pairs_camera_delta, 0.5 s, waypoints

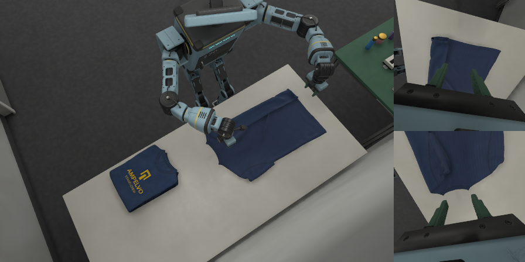R 154 56 1451, 7 35 93, 50 80 -34, 55. L 642 -230 1534, 5 35 93, 51 79 -33, 54. Base. Camera 1623, -5 -36 -93

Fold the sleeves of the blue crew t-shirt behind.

R: position x=+1 y=+0 z=+0 rotation rx=+0.0 ry=-0.1 rz=+0.0 | L: position x=+0 y=+0 z=+0 rotation rx=+0.0 ry=-0.1 rz=+0.0 | base forward=+29 left=+4 turn_left=+0.0
